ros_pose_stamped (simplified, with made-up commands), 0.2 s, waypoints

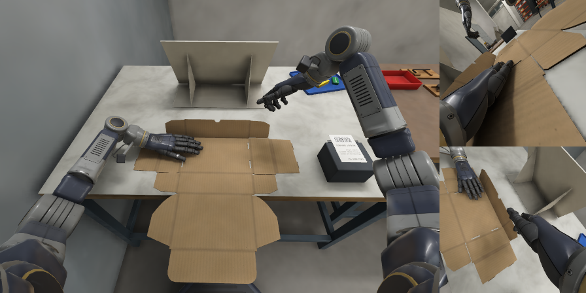R 565 -186 933, -29 5 -95, 78 59 -21, 0, tips 65 96 80, 23 80 105, 5 84 111, -13 78 105, -31 68 91. L 543 162 731, 1 -37 -93, -1 93 -37, 31, tips 56 -104 75, 27 -144 95, 5 -155 99, -18 -146 96, -39 -123 85. Base. Head 0 50. Camera 111 0 1327, 64 0 -77, 0 -100 0
right_pose: {position: {x: 0.5645, y: -0.1858, z: 0.9329}, orientation: {x: -0.449, y: -0.881, z: 0.046, w: 0.144}}
right_gripper: {position: 0.0000}
right_thumb: {thumb_x: 0.0647, thumb_y: 0.0960, thumb_z: 0.0800}
right_index: {index_x: 0.0233, index_y: 0.0802, index_z: 0.1049}
right_middle: {middle_x: 0.0051, middle_y: 0.0841, middle_z: 0.1112}
right_ring: {ring_x: -0.0131, ring_y: 0.0781, ring_z: 0.1054}
right_little: {little_x: -0.0314, little_y: 0.0683, little_z: 0.0912}
left_pose: {position: {x: 0.5428, y: 0.1618, z: 0.7311}, orientation: {x: -0.004, y: 0.983, z: -0.186, w: 0.003}}
left_gripper: {position: 0.0310}
left_thumb: {thumb_x: 0.0558, thumb_y: -0.1037, thumb_z: 0.0747}
left_index: {index_x: 0.0268, index_y: -0.1445, index_z: 0.0952}
left_middle: {middle_x: 0.0047, middle_y: -0.1549, middle_z: 0.0995}
left_ring: {ring_x: -0.0177, ring_y: -0.1462, ring_z: 0.0960}
left_little: {little_x: -0.0395, little_y: -0.1233, little_z: 0.0848}
base: {forward: 0.0000, left: 0.0000, turn_left: 0.000}
head: {pan: 0.002, tilt: 0.871}

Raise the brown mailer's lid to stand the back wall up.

right_pose: {position: {x: 0.5614, y: -0.1951, z: 0.9351}, orientation: {x: -0.439, y: -0.886, z: 0.049, w: 0.140}}
right_thumb: {thumb_x: 0.0649, thumb_y: 0.0963, thumb_z: 0.0791}
right_index: {index_x: 0.0232, index_y: 0.0796, index_z: 0.1046}
right_middle: {middle_x: 0.0051, middle_y: 0.0837, middle_z: 0.1119}
right_ring: {ring_x: -0.0132, ring_y: 0.0789, ring_z: 0.1059}
right_little: {little_x: -0.0320, little_y: 0.0676, little_z: 0.0905}
left_pose: {position: {x: 0.5424, y: 0.1625, z: 0.7232}, orientation: {x: -0.005, y: 0.984, z: -0.181, w: 0.002}}
left_gripper: {position: 0.0300}
left_thumb: {thumb_x: 0.0558, thumb_y: -0.1038, thumb_z: 0.0746}
left_index: {index_x: 0.0268, index_y: -0.1432, index_z: 0.0965}
left_middle: {middle_x: 0.0046, middle_y: -0.1543, middle_z: 0.1010}
left_ring: {ring_x: -0.0177, ring_y: -0.1457, ring_z: 0.0969}
left_little: {little_x: -0.0398, little_y: -0.1232, little_z: 0.0854}
base: {forward: -0.0001, left: 0.0000, turn_left: 0.000}
